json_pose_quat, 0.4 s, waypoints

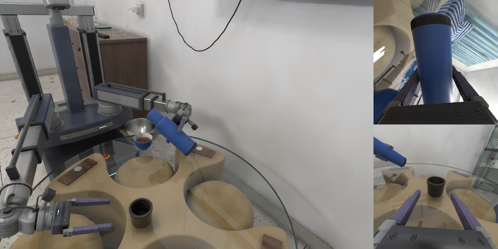R 793 -143 523, 34 91 -25, 94 -35 0, 80. L 618 237 567, 61 -79 -6, 50 32 81, 72. Camera 1248 -248 1097, -65 57 -51, 63 77 6
{"right": {"position": [0.793, -0.143, 0.523], "rotation": [0.352, -0.649, -0.450, -0.502], "gripper": 0.080}, "left": {"position": [0.618, 0.237, 0.567], "rotation": [0.684, 0.584, 0.437, 0.008], "gripper": 0.072}}

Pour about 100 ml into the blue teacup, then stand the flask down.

{"left": {"position": [0.623, 0.237, 0.578], "rotation": [0.687, 0.474, 0.534, -0.132], "gripper": 0.064}}
